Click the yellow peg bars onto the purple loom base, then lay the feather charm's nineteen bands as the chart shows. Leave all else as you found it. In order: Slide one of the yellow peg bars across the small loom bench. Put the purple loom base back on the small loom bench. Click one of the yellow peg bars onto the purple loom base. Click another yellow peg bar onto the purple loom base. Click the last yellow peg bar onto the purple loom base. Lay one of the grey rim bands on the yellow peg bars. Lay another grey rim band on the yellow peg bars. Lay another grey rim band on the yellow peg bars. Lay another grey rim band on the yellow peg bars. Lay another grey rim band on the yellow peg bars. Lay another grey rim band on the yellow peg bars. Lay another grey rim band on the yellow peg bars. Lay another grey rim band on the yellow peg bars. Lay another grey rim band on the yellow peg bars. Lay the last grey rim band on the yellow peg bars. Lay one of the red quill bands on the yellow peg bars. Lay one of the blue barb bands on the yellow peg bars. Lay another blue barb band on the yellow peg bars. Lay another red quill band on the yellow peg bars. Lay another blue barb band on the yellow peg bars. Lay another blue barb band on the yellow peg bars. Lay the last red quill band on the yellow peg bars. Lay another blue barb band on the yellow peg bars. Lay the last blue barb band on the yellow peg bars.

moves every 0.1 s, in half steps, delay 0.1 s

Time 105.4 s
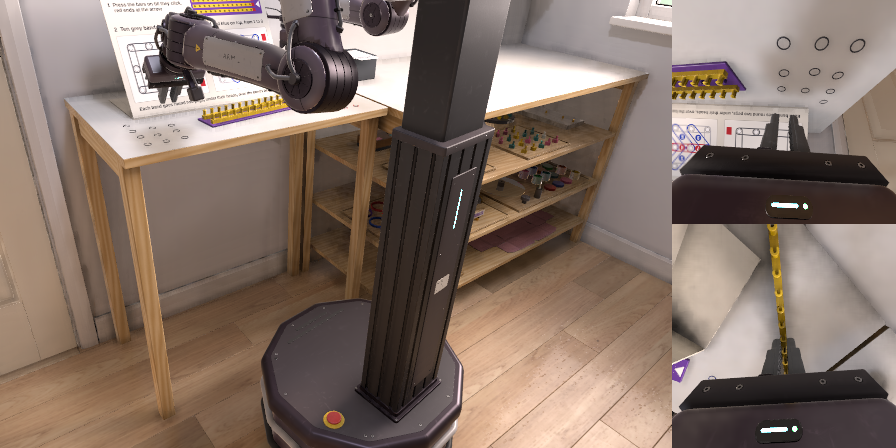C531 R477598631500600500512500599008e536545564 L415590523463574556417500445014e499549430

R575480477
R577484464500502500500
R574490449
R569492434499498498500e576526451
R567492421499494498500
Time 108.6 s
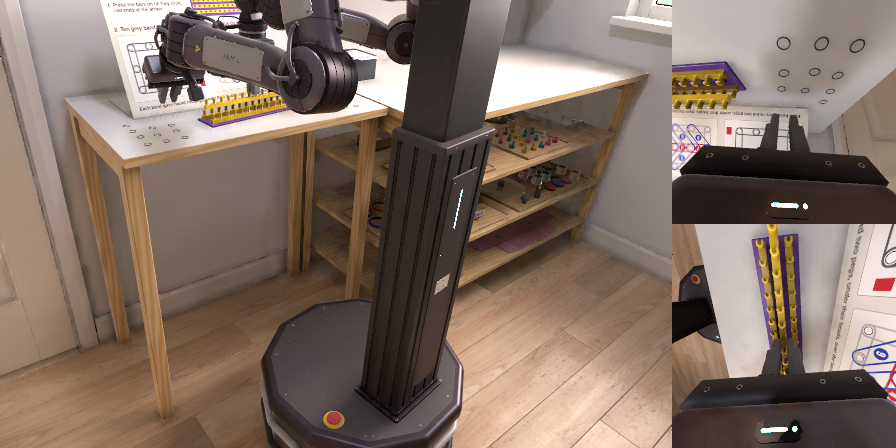C531 R458593557500600500430500571008e545553543 L415589523463574556417500445014e499549430

hold
R506498501
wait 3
R503504501
R503508501501498502500
R504514502
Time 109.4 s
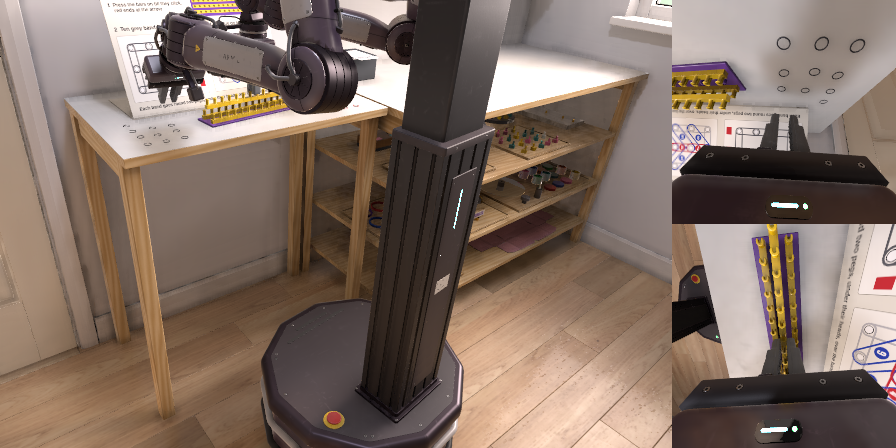C531 R458594557500600500430500571008e546553543 L415589523463574556417500445014e499549430

R505518504
R505516504
R503510501500498500500
R503506501
hold
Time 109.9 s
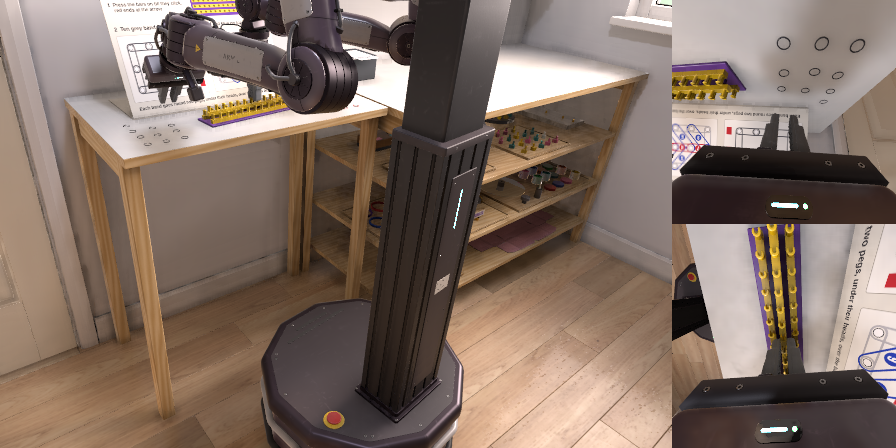C531 R458598557499600500429500570008e547554542 L415589523463574556417500445014e499549430

hold
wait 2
R502500499
hold
R500502500502502499500
R500504500
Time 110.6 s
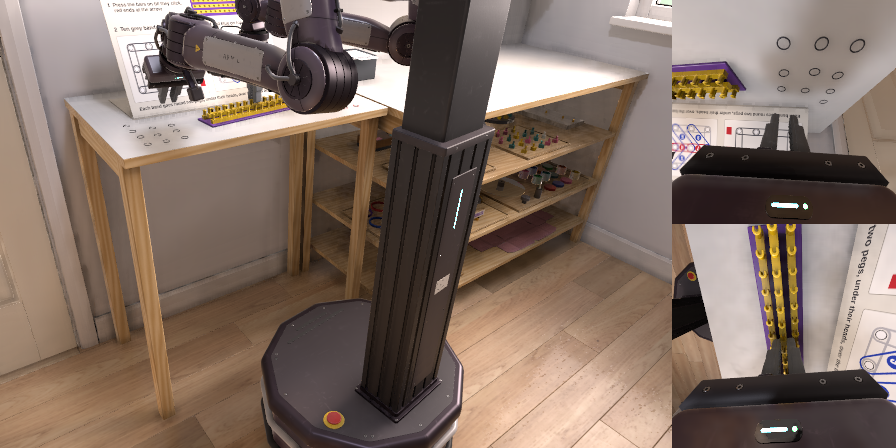C531 R458598557500600500429500571008e546554542 L415589523463574556417500445014e499549430

R502506499500500500500
R502506499
hold
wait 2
R502500499
R502496499
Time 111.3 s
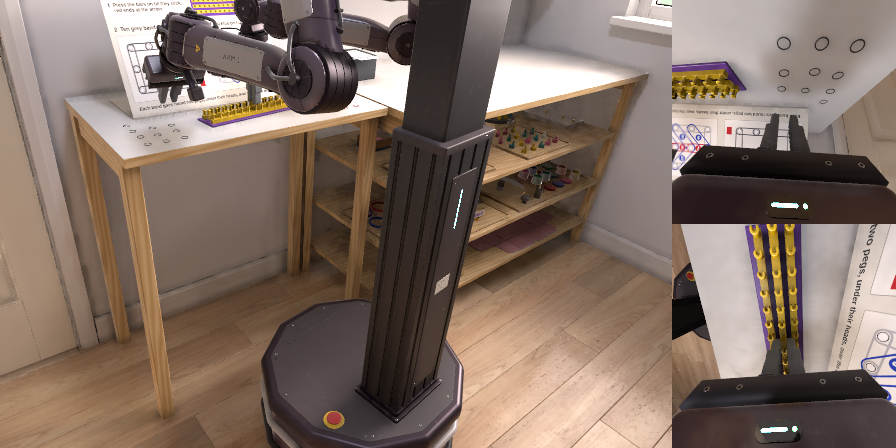C531 R458599557500600500429500571008e546553542 L415589523463574556417500445014e499549430

R502492499
R503490501
hold
hold
hold
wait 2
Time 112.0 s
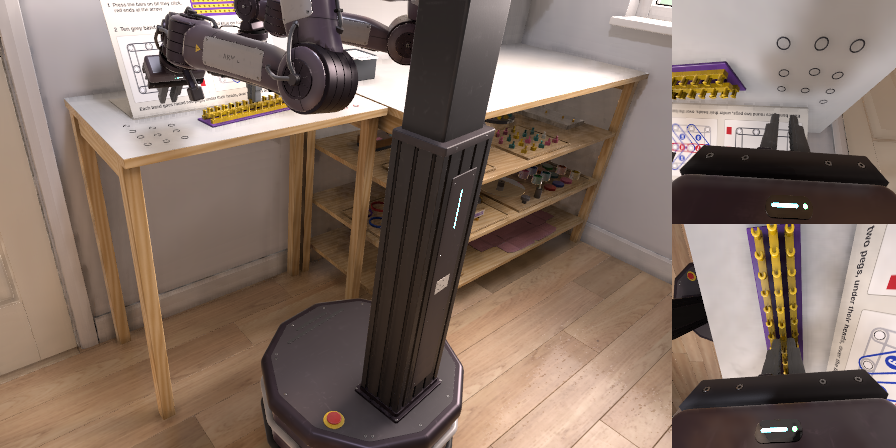C531 R458598557500600500429500571008e546553543 L415589523463574556417500445014e499549430

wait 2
R502500499
R502502499498500501500
R503504501
R503506501
hold
R502504499
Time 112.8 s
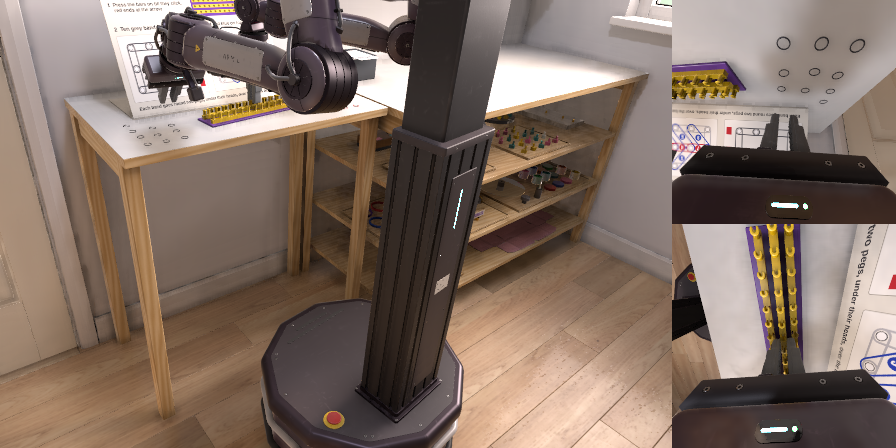C531 R458599557500600500429500571008e546554542 L415589523463574556417500445014e499549430

hold
hold
hold
R503500501
R503498501500500500514
R503498501500500500506
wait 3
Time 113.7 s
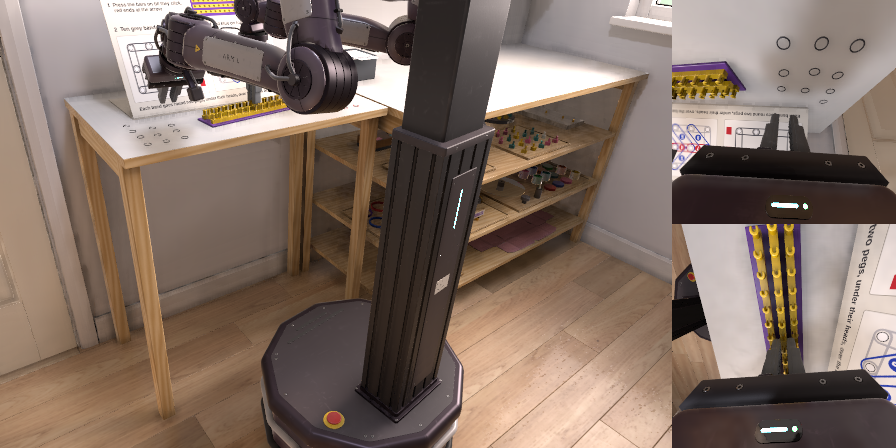C531 R458599558500600500429500571014e546554542 L415589523463574556417500445014e499549430

hold
hold
R502494499
R503490498500500500486
hold
R503496501
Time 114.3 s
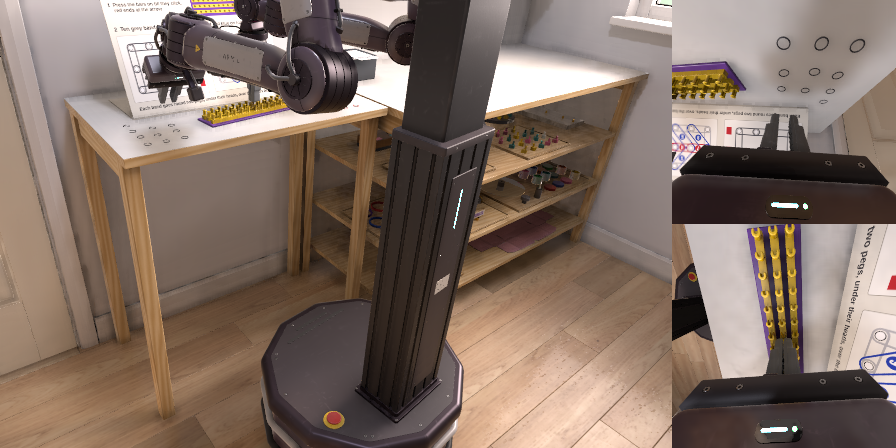C531 R458598557500600500429500571000e546553542 L415589523463574556417500445014e499549430

hold
hold
R502502499
R502504499
R503508501
R503512501
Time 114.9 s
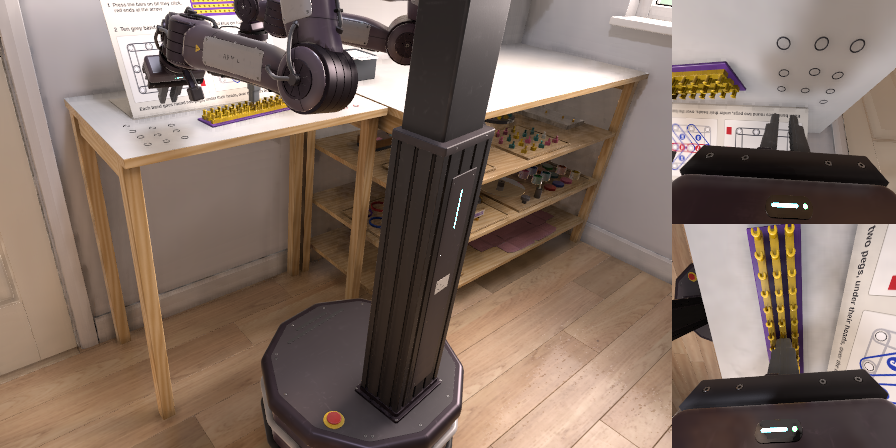C531 R458599557500600500429500571000e546553542 L415589523463574556417500445014e499549430

R503512501
R503514501
hold
hold
hold
R503512501 L500496500
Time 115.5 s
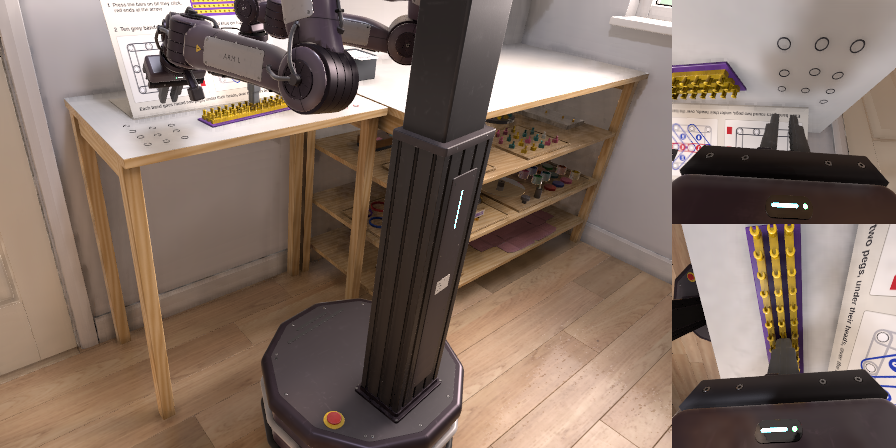C531 R458599557500600500429500571000e546553542 L415589522463574556417500445014e499549430

R503502501e504488495 L502486499e500488500
R504484500e504472495 L503470501e500470500
R504464500e503460498 L503456501e498460501
R504448500e501458502 L504448500e499460503
R504448500e498458501 L503448498e498460504
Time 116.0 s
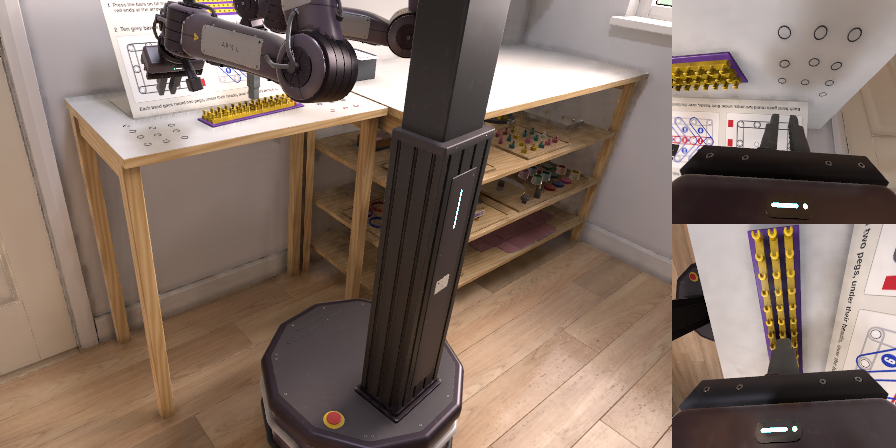C531 R458594557500600500429500571000e546546542 L415582523463574556417500445014e499542430

R502456499e497458499 L502456499e497460502
R502458499e497458499 L503458501e497460502
R502458499e498458501 L503460501e498460501
R503458501e498458501 L503458501e498460501
R503458501e497458499 L503458501e497460502
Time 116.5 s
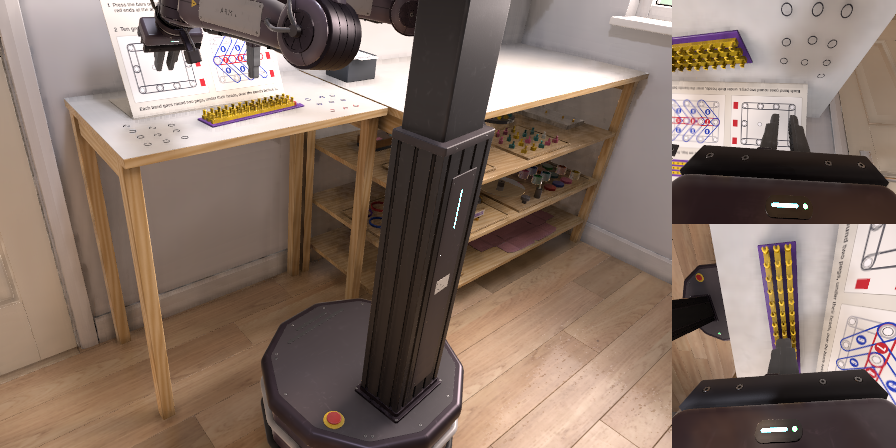C531 R458581557500600500429500571000e546535542 L415570523463574556417500445014e499530430

R503460501e497458499 L503458501e497460502
R502460499e497458499 L503460498e498460501
R502464499e499460498 L503466498e498460501
R503476501e500466496 L503476501e498466501
Re499482498
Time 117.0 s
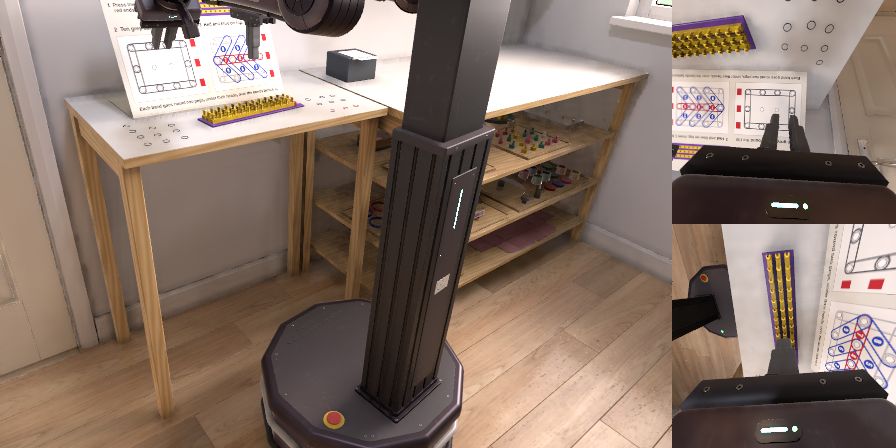C531 R458571557500600500429500571000e546524541 L415560522463574556417500445014e499519430

hold
hold
hold
hold
R508504505503498512527 L501516502498496504500
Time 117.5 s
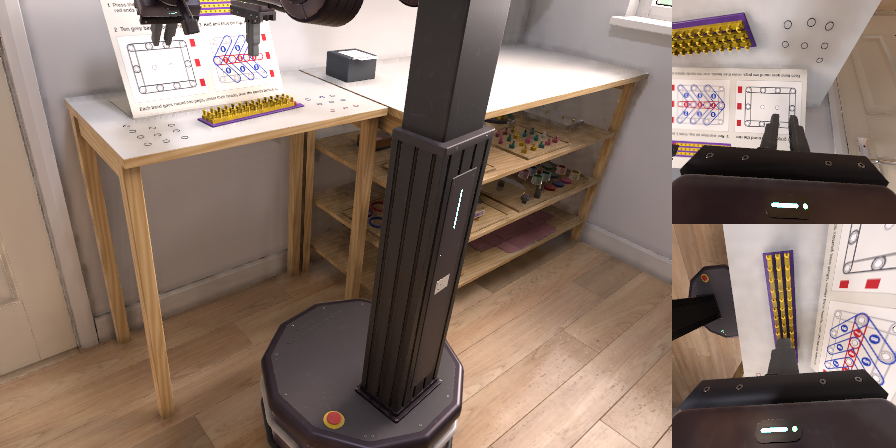C531 R458571557500600500429500571000e546523541 L415559523463574556417500445014e499519430

R514510508507494526500 L499538506494494506500
R523516514514488541500 L498564508492490510500
R526518519515486552500 L496584509490486514500
R527520521514484557500e600492403 L495596508486484516500
R525518522513486555500e575478390 L494596509487484517500
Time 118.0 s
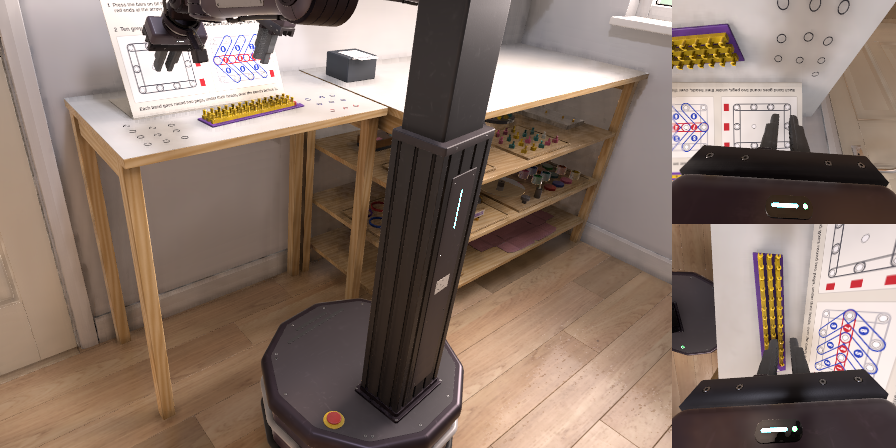C531 R463576562461592508429464561027e570525527 L414578525451574545423488437014e496520431

R525520522501488547500e530474399 L494584506490486514500
R527522521490488537500e496484441 L496570505490488511500
R530526519478486530500e488502500 L496558505493492507495
R531526521468486524500e485516552 L500542504498496504500
R532526525462486519500e476520579 L504532502
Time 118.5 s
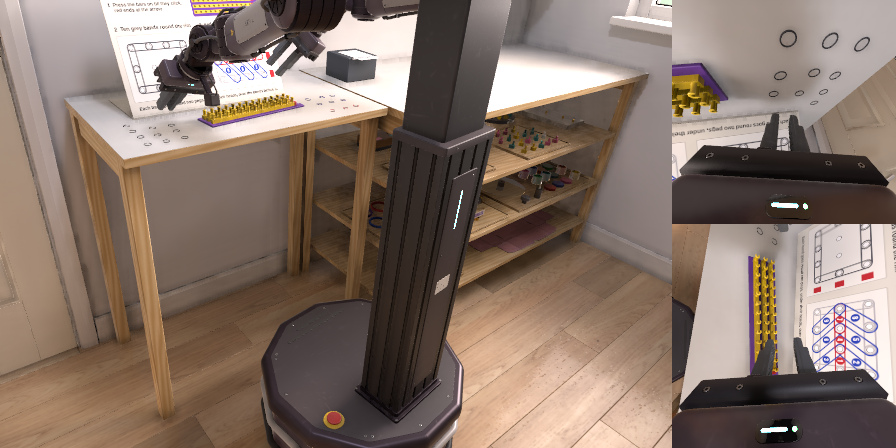C531 R470582567432573492438449559027e572523518 L412597526441572535431477432014e493523440

R534528528453488508500e462520601 L503522501
R532530532447490498500e456514626 L501516497
R527528535448490488500e465500649 L501508497
R526528538450492479500e472482661
R524528535458494477500e470468645
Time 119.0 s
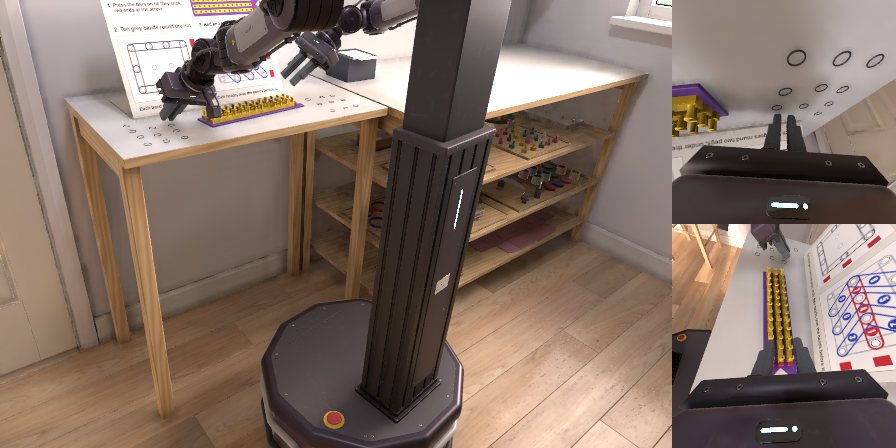C531 R478590576436562454432482571027e563524552 L412601527441572535431477432008e493523442

R520526528467496481500e464462616
R515522517481498488500e468470574
R509516506
R503508498
hold
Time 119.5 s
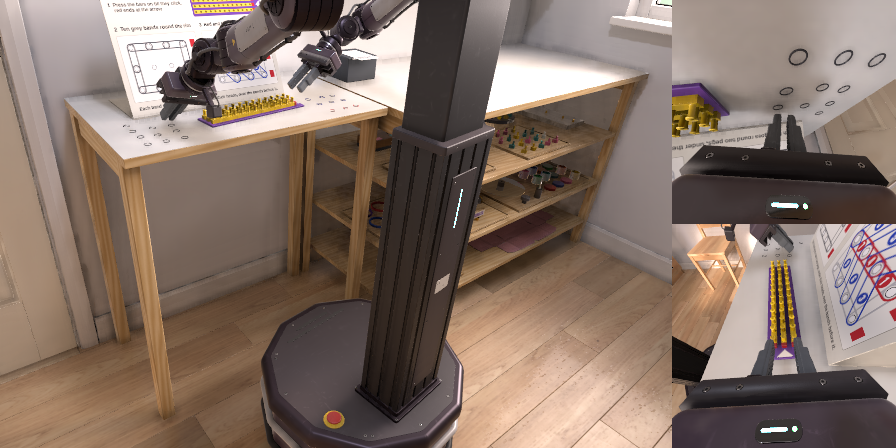C531 R481596580443559443430500571027e558518568 L412601527441572535431477432008e493523441

hold
hold
hold
hold
R498498497
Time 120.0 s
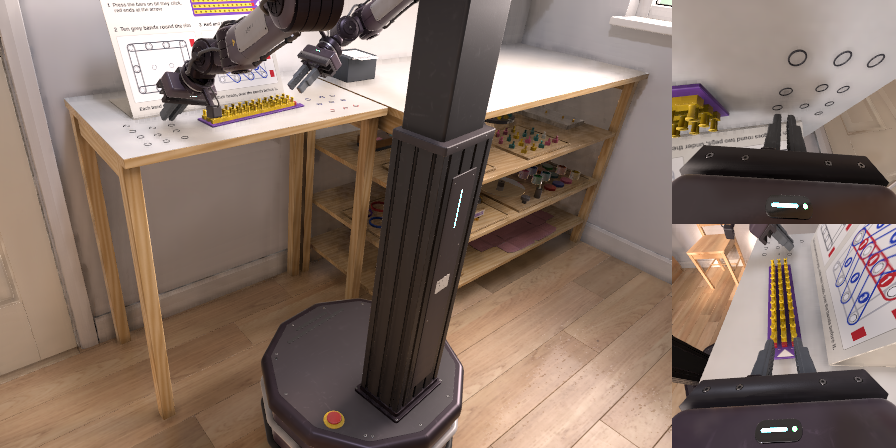C531 R481596580443560444429500571027e558518568 L412601527441572535431477432008e493523441

R497498495
hold
hold
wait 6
R501508497
R501518497
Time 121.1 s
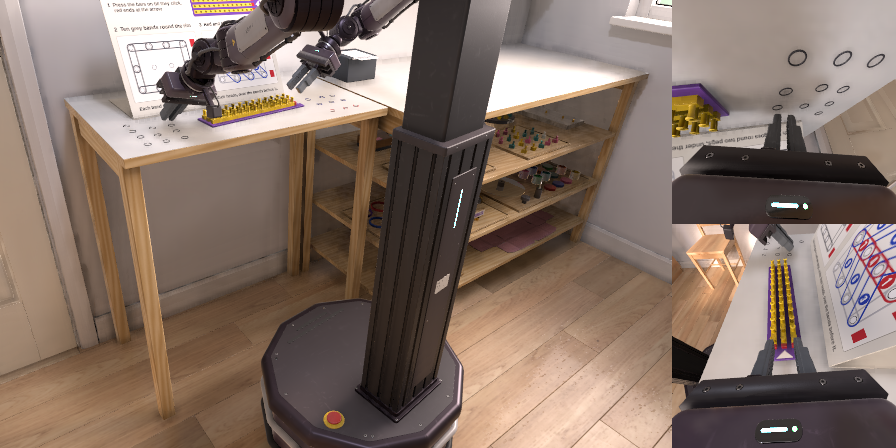C531 R481596580443560444429500571027e557518568 L412601527441572535431477432008e493523441

R501522497
R502522496
R501520497
R501518497
R500514496
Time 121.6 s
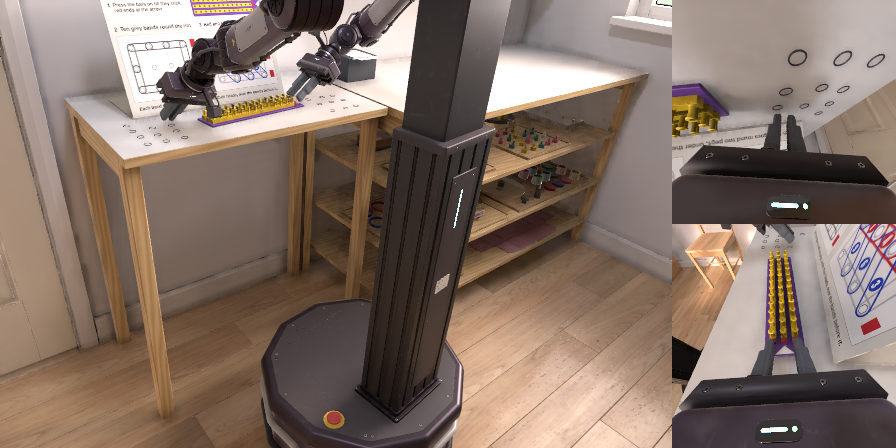C531 R480602580443559443429500571027e553516572 L412601527441572535431477432008e493523441

R501514494
R501518494501500497500
R504522495
hold
hold
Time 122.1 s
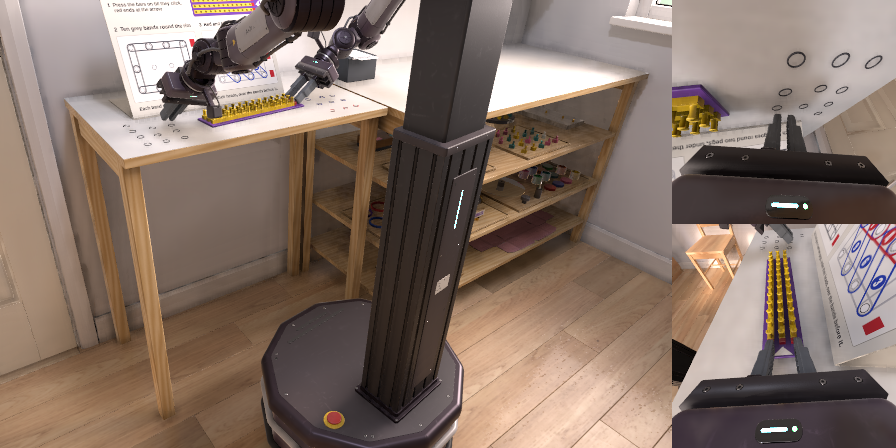C531 R479603580442558443429499571027e549513575 L413601526441572535431477432008e493523442

hold
hold
L496506500
L493512500
L496512500498500501500
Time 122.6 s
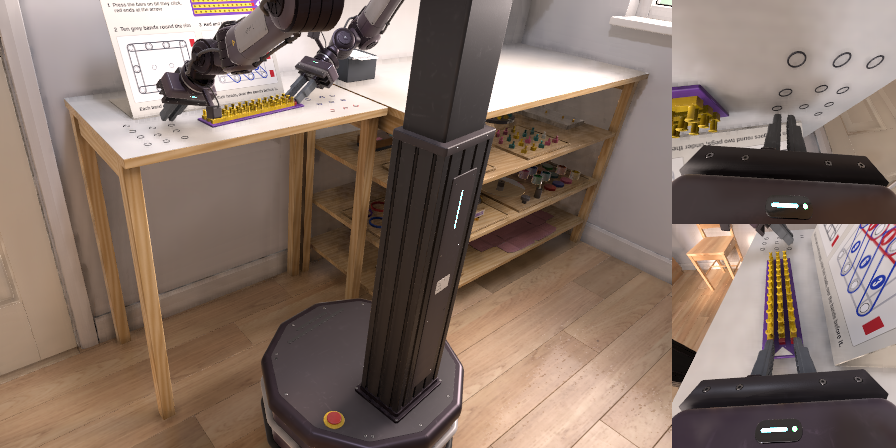C531 R479603580442557442429499571027e549513576 L412602526441572535431477432008e492524442

L500512500
hold
L500504500
hold
hold
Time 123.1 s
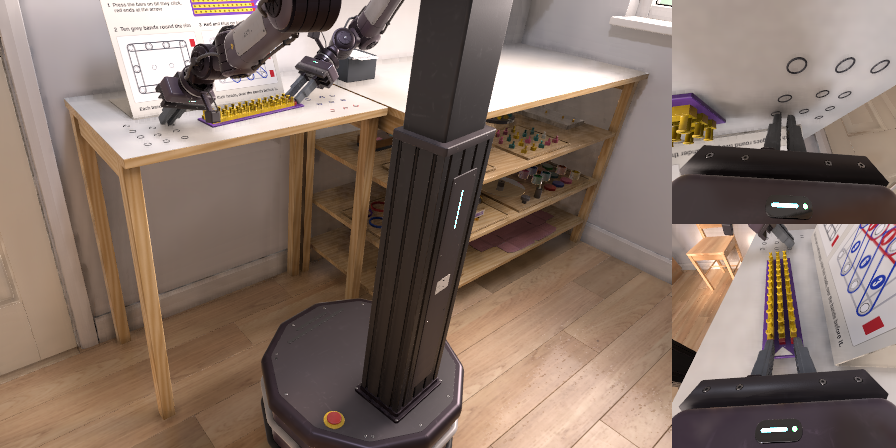C531 R479603580442557442429499571027e548513576 L411604526440572535431476432007e492524443

L502498499
L502494499
L501494502
L501496502
L501500502
L501504502502500499500
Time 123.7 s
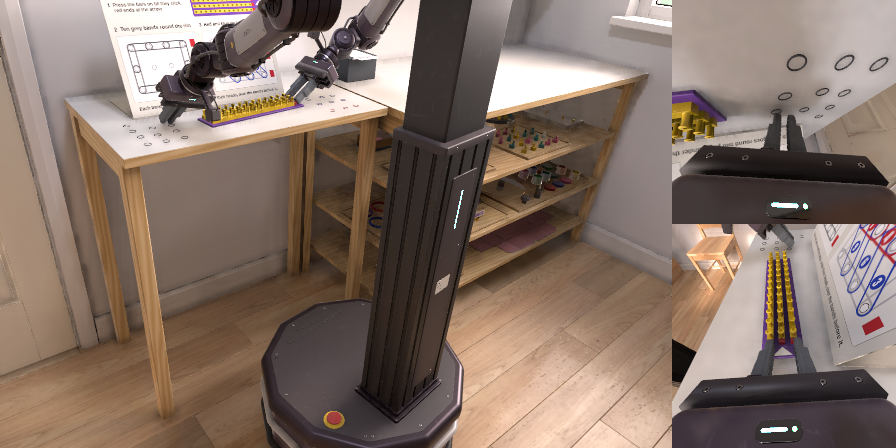C531 R479603580442557442429499571027e549513576 L412603527440572535431476432008e492524443

L504504502506500494500
L504502502512500488500
L503502501516500483500
L500504500517500482500
L499504498517500485500
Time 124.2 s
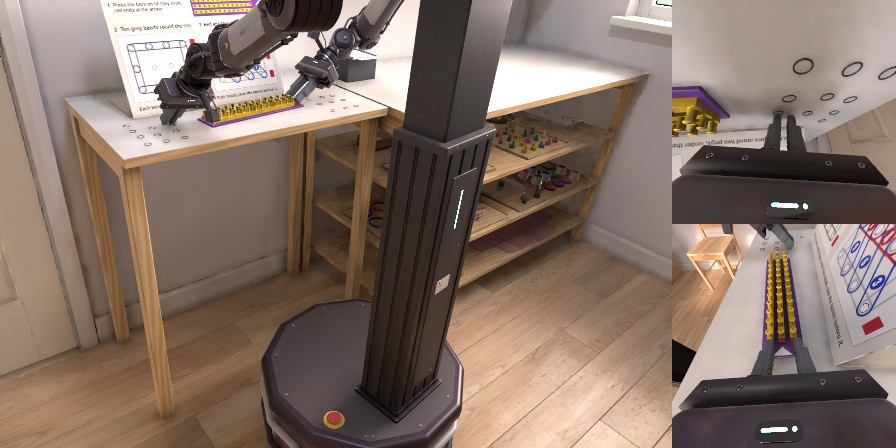C531 R479603580442557442429499571027e549513576 L412604527447574542429489430008e492523441

L499502498512500488500
L498502501506500494497
hold
hold
L498502501500500500500
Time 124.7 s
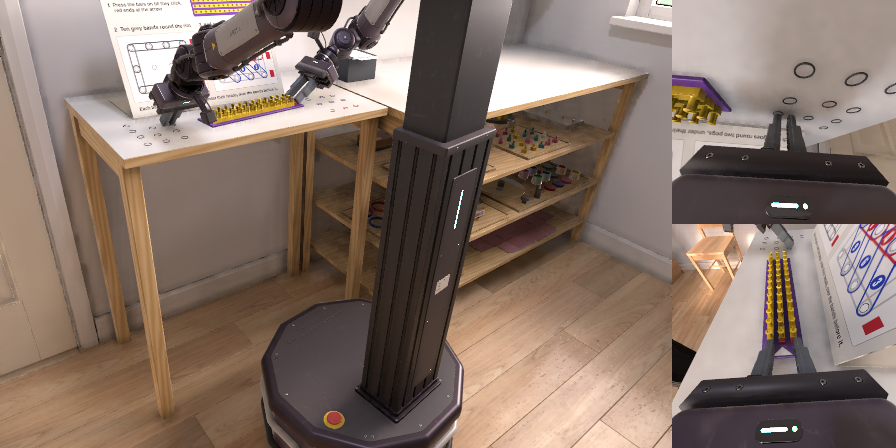C531 R479603580442558442429499571027e549513576 L412604527453574547429500430004e492523441

hold
hold
hold
hold
Le507500507
Le518502517
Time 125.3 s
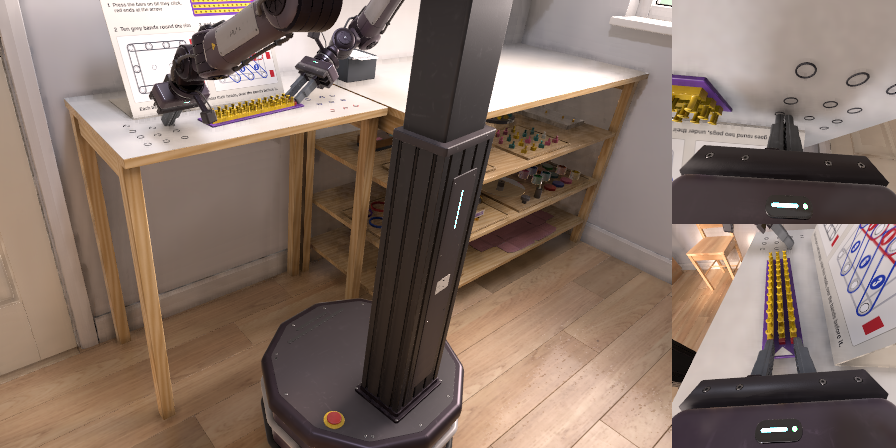C531 R479603580442557442429499571027e548513576 L412604527453574548429500430001e492523441

Le524502523
L497496499
L500484500
L505468504
L520450513
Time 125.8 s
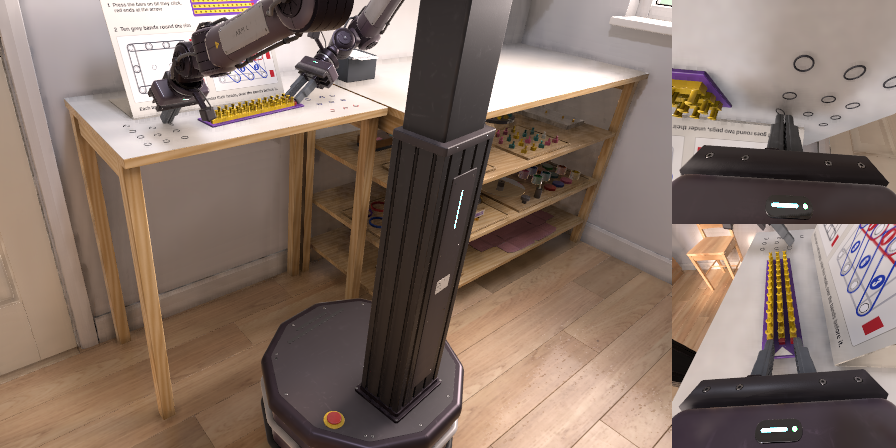C531 R479603580442557442429499571027e549513576 L412601527453574547429500430001e497523443

L536440527
L555452544
L570472556
L578488562
L581494563500498500500
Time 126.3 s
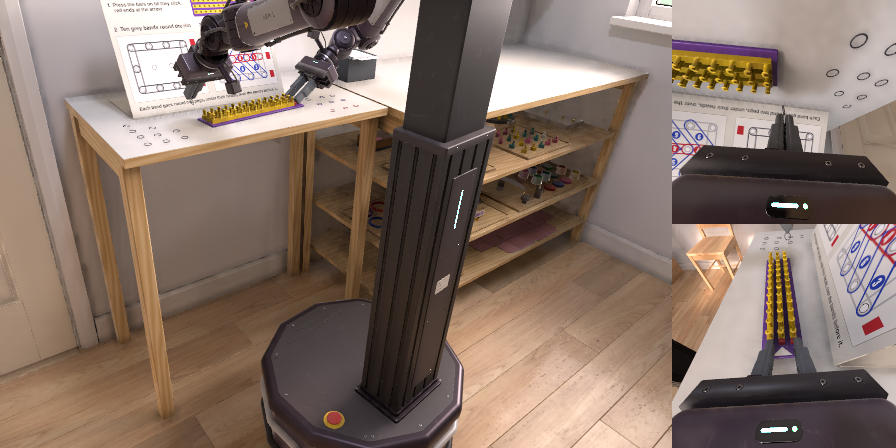C531 R479603580442557442429499571027e549513575 L428590539453574547429500430001e505521445

L581496563e510498524
L581496563e494504520
L581498563e487506525
L584500563e483508529
L581498563e473510536
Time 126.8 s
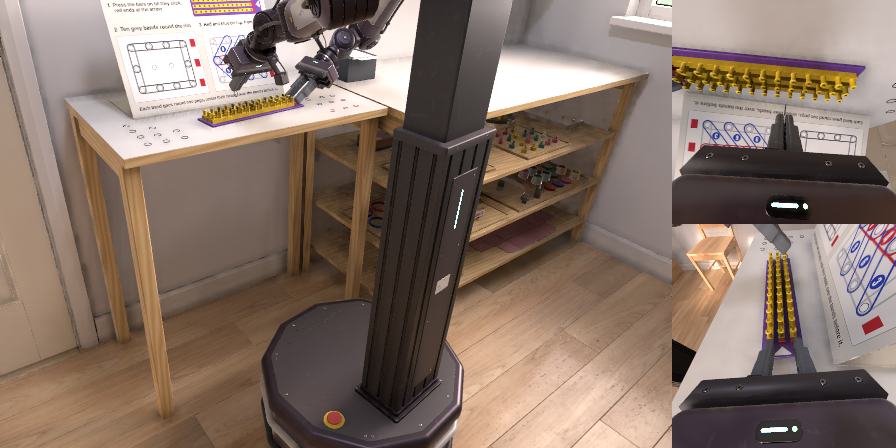C531 R479603580442557442429499571027e548512576 L451590557453574547429500429001e505522452

L576498559e469510541
L565502549e470508539
L549504538e474504535
L528504523e481502523
L514506510e488502512
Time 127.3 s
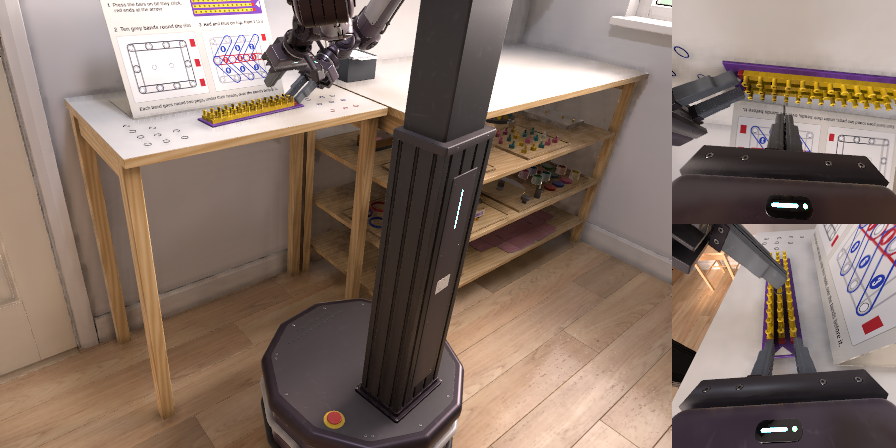C531 R480603580442557442429499571027e548512576 L467590569452574547430500429001e498524462

L506504501e493502504
hold
hold
hold
hold
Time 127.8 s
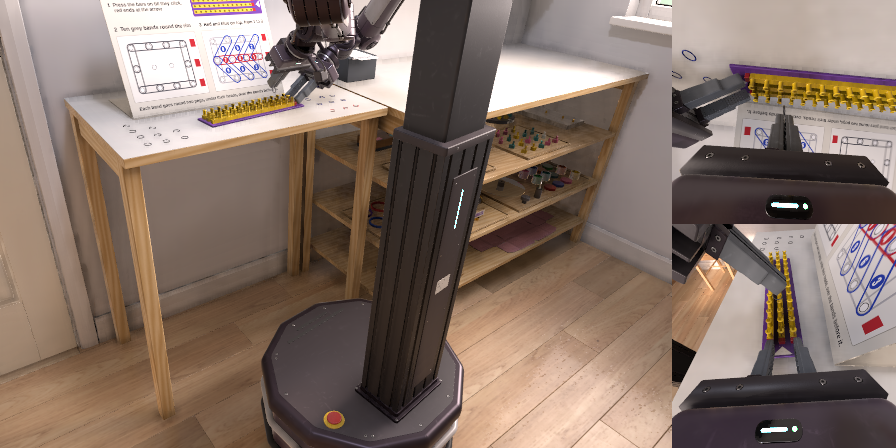C531 R480603580442557442429499571027e549513576 L468590569453574547429500429001e497524462

hold
L497500499
L497502499
hold
hold
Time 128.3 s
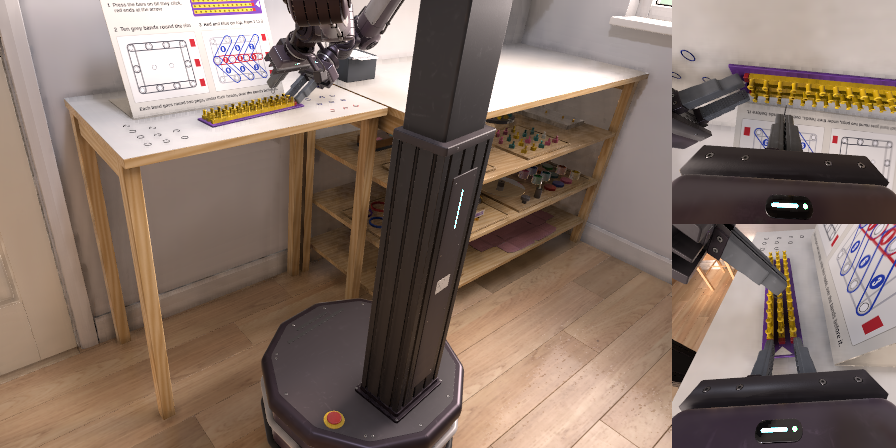C531 R480603580442557442429499571027e549513576 L467591569453574547429500429001e497524462

hold
hold
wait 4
L497510499
L496520500500502500500
L497518499
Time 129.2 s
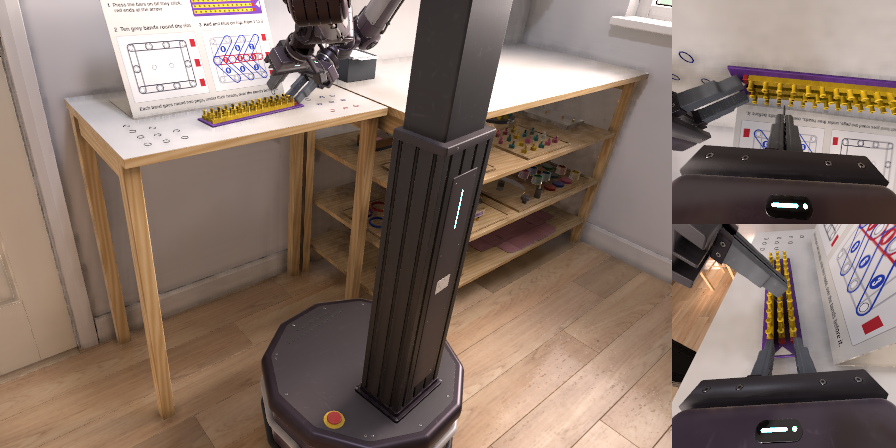C531 R480603580442557442429499571027e549513576 L467593569453574547429500430001e496524462

hold
L499502498
L499502498
L499504498
hold
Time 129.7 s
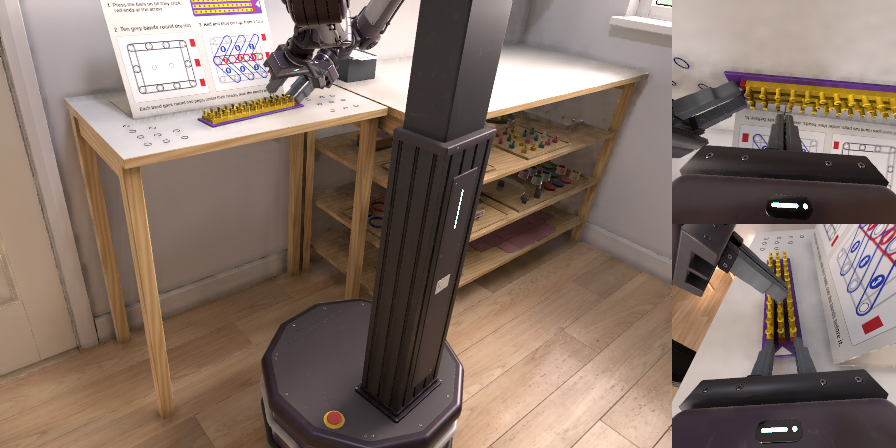C531 R480603580442557442429499571027e549513576 L467594569453574547429500430001e496524462

L497504499
L496504498
L493502493
L491502489
L491504489
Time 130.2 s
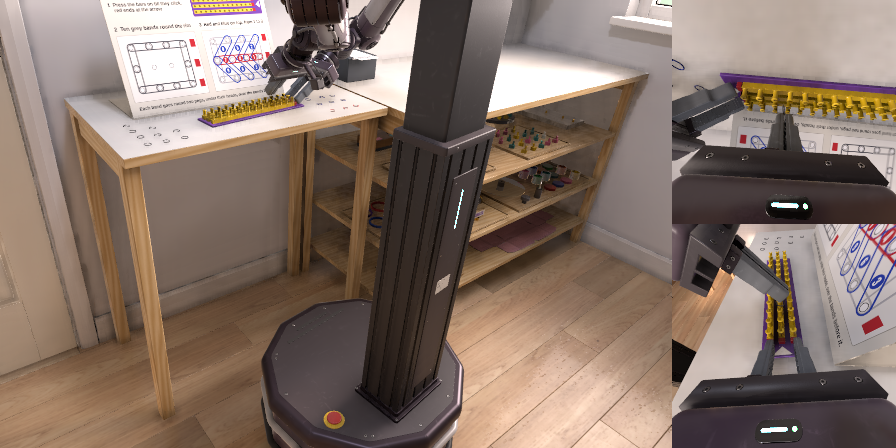C531 R480603580442557442429499571027e549513576 L466595568453574547429500430001e496524461

L492504491
L493506493
L494508494
L494506499
L494504501
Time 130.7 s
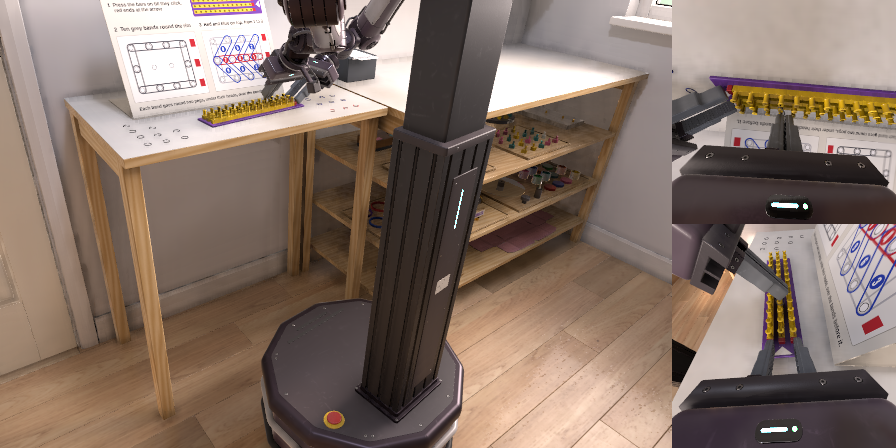C531 R480603580442557442429499571027e549513576 L464597566453574547429500430001e495525460

L497502499
L503500493
L506500491
L503500493
L493500500
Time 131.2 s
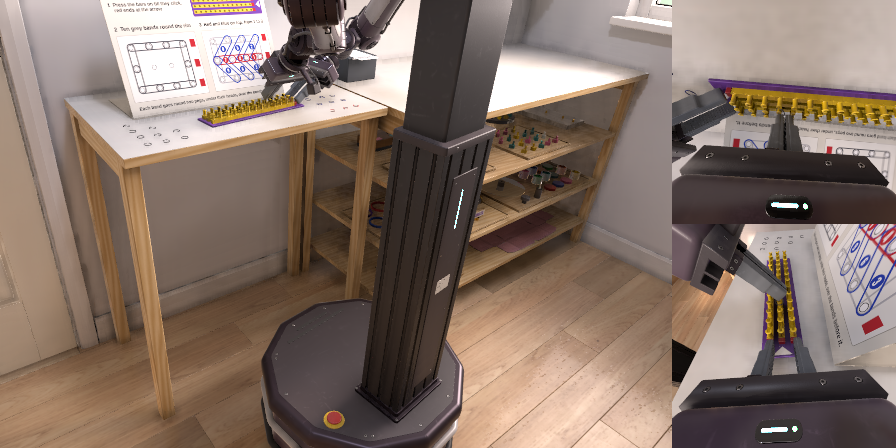C531 R480603580442557442429499571027e549513576 L464597566453574547429500430001e495525459

L484500505
L486502508
L495506510
L500500514
L502492518
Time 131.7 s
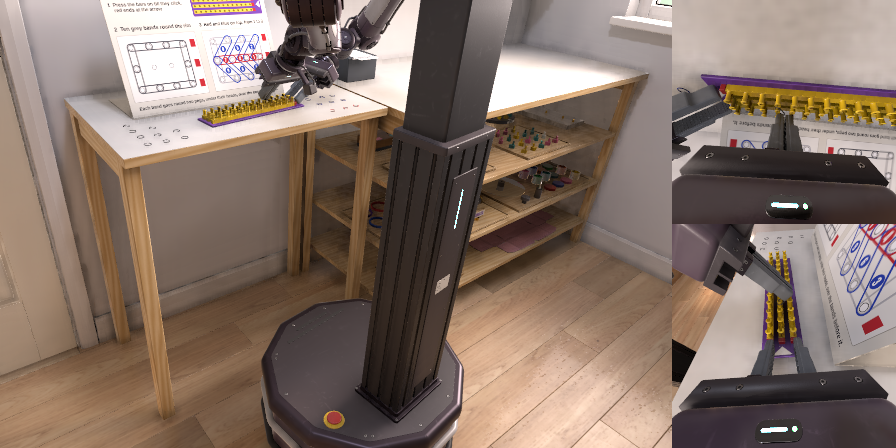C531 R480603580442557442429499571027e549513576 L462598568453574547429500430001e494524462

L504492518e493500516
L503496517e487500517
L499496517e486500516
L493498516e485500514
L491500515e488500515
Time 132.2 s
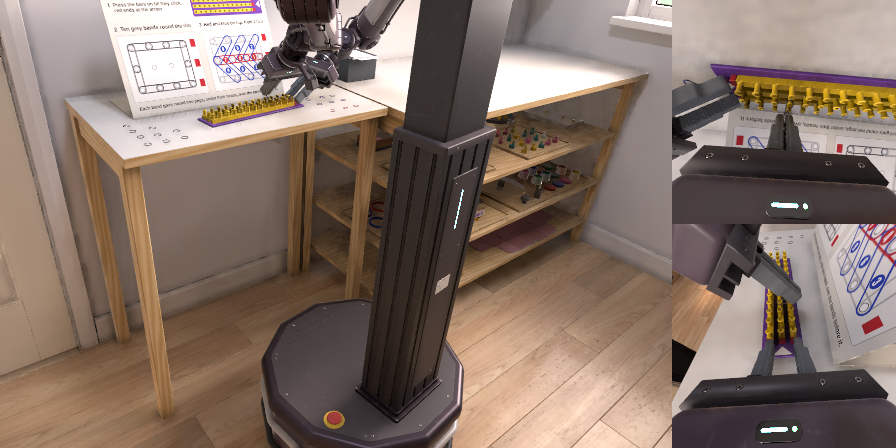C531 R479603580442557442429499571027e549513576 L462597573453575547429500430001e492524466

L489502516
L492504510
L497504502
L495506496
L494510494
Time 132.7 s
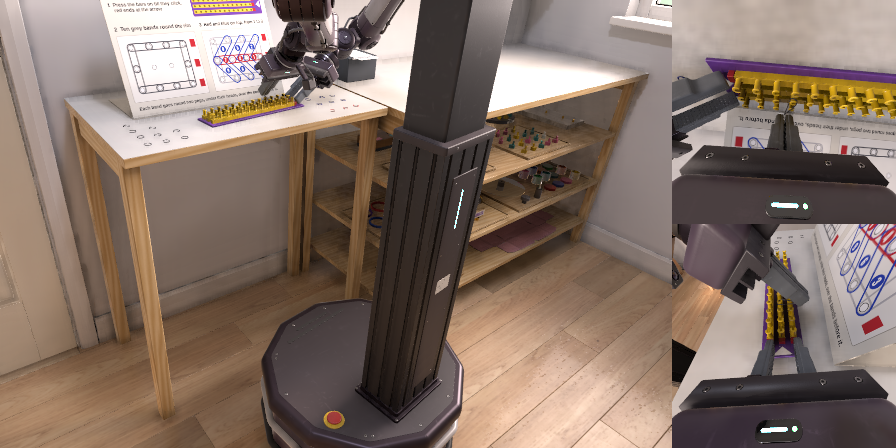C531 R479603580442557442429499571027e549513576 L461598574453575547429500430001e491524468

L491508494
L491502494
L491496494
L491492494
L488494491
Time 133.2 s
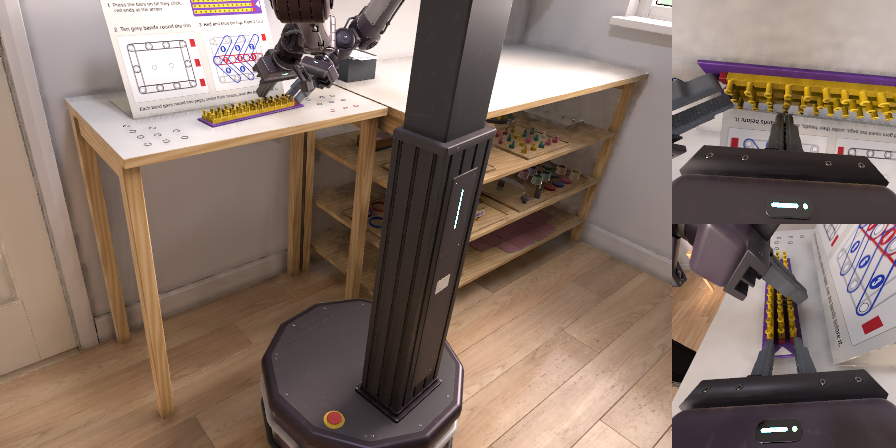C531 R479603580442557442429499571027e549513576 L460598573453575547429500430001e490525466

L485498488
L485498488
L488500488
L491506494
L494510499
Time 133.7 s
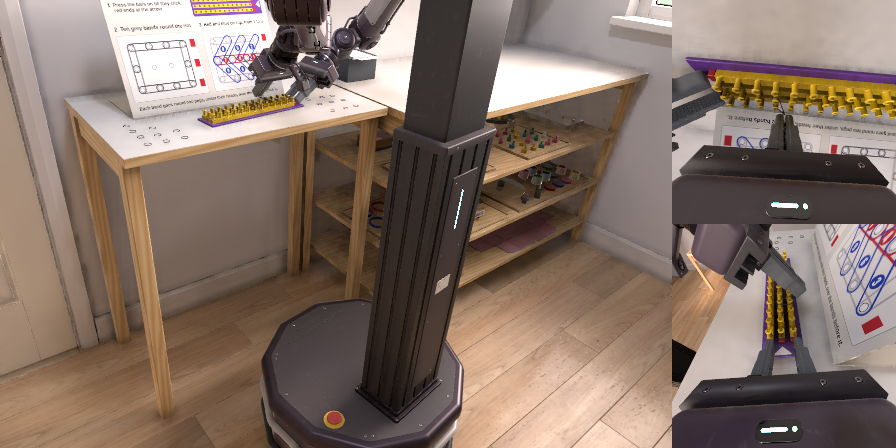C531 R479603580442557442429499571027e549513576 L458598570454575547429500430001e489525464

L500508507
L507504512
L511500514
L511500514
L506500510
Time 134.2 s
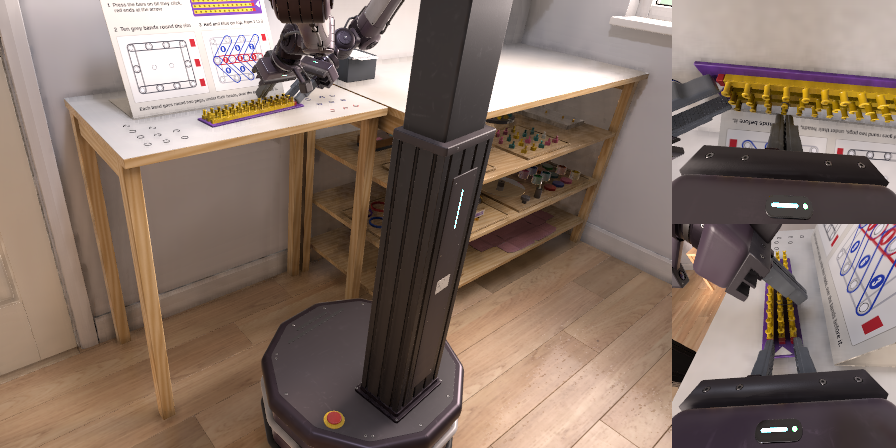C531 R479603580442557442429499571027e549513576 L460599573453575547429500430001e491524468

hold
hold
hold
L501498502502500499507
hold
hold
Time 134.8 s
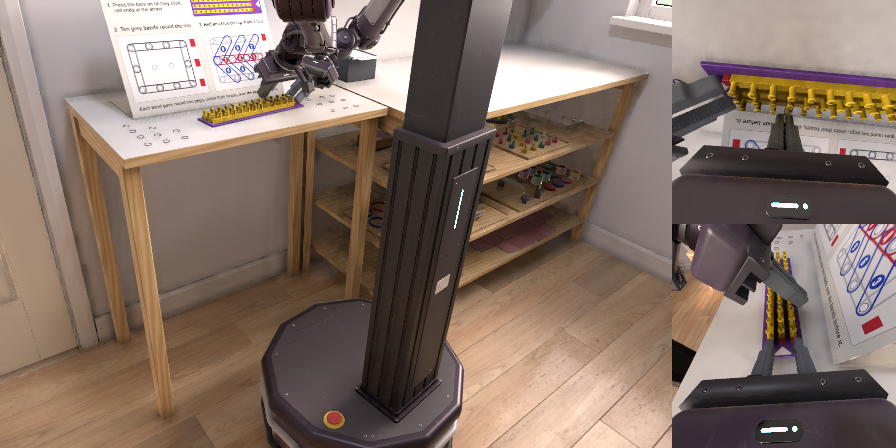C531 R479603580442558442429499571027e549513576 L461599574453575547429500430001e491524468

L499500503501500502500
hold
hold
L499498498
L498494497
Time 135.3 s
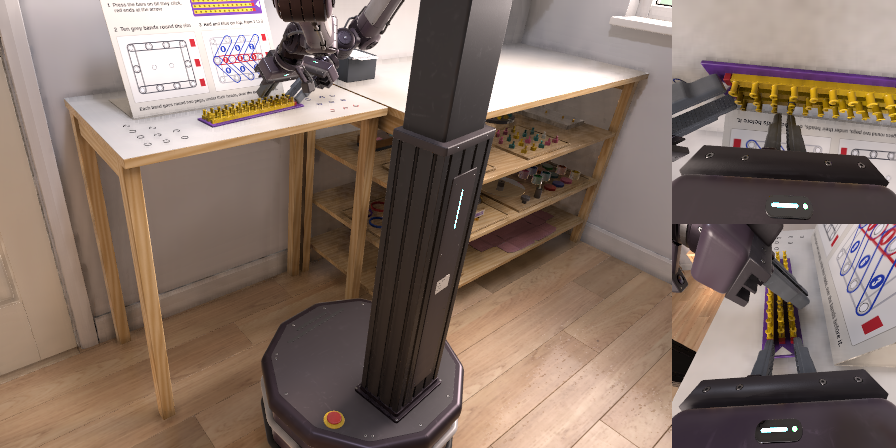C531 R479603580442557442429499571027e549513576 L461598574453574547429500430007e491524468

L499488498500500500507
L501478497
L487476482498500501500
L464484454495500503500
L444494429494500506500
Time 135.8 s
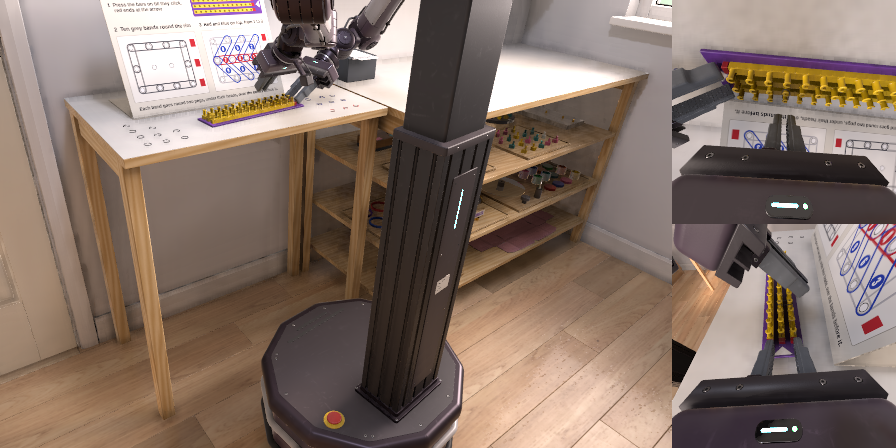C531 R479603580442557442429499571027e549513575 L457594570452575546429498430014e490525463

L434498416493500507500e465502428
L431502411493500507500
L429502412494500509500
L431502411494500509500
L431500411493500507500
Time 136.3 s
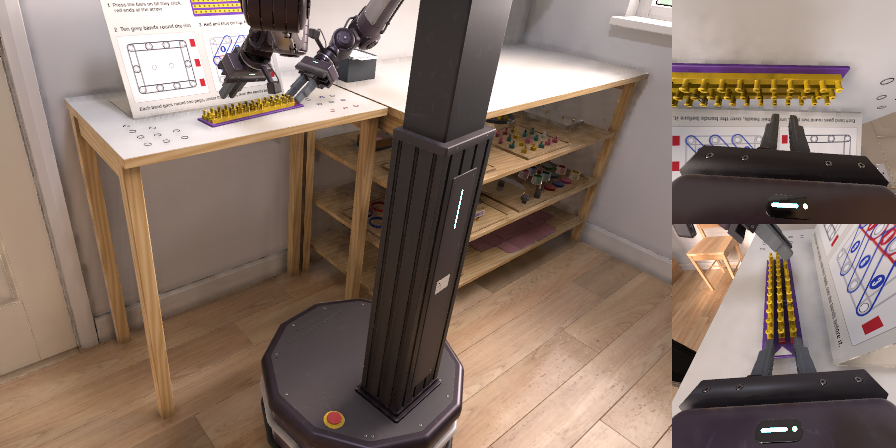C531 R479603580442557442429499571027e549513576 L438594546447574542429488430014e481524442

L430502409491500508500
L431502411491498508500
L434504416494498509500e470476443
L439506425495500508500
L455516443496500505500
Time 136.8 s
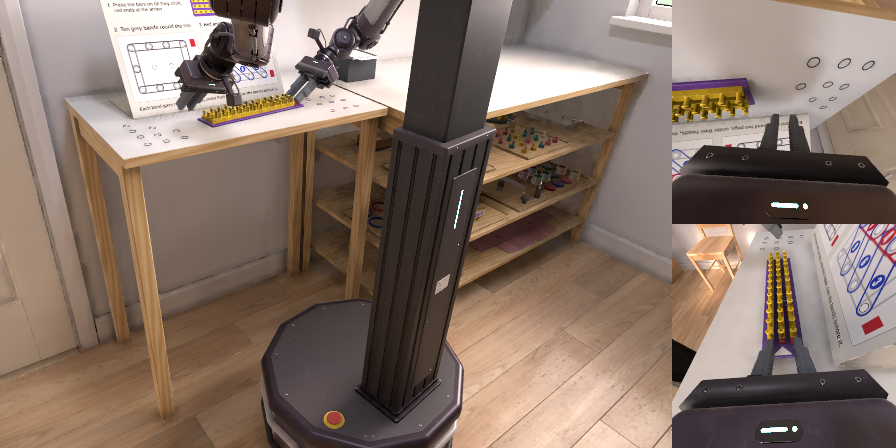C531 R479603580442558442429499571027e548512576 L420595522441572536431478431014e473518425

L476528468497500502500
L492530486
L499522498
L501514502
hold
